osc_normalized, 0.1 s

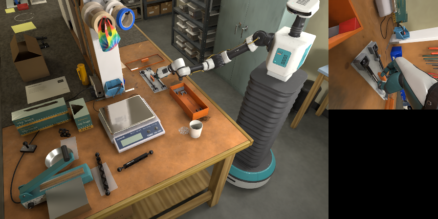R 467 -701 49, -21 -59 -78, 94 -33 0, 5, tips 15 32 124, 16 61 125, 6 43 74, -10 40 65, -22 39 59. Base. Camera 1506 350 1120, -52 -50 -69, -69 72 0

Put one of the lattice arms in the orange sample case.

[-0.027, 0.056, 0.082, 0.000, -0.043, -0.017, 0.88, 0.000, 0.000, 0.000, 0.000, 0.000, 0.000, 0.000, 0.000, 0.000, 0.000, 0.000, 0.000, 0.000, 0.000, 0.000, 0.000, 0.000, 0.000]
